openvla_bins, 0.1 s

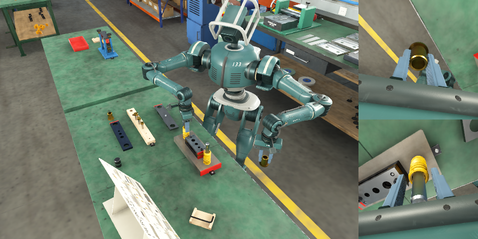R 36 40 1531, 4 79 61, -21 -59 78, 47. L 388 180 1280, 4 79 61, -94 -17 28, 29. Base. Camera 1067, -4 -79 -61

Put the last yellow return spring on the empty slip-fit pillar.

127 114 118 128 128 128 108 112 118 127 128 134 133 2 128 128 128
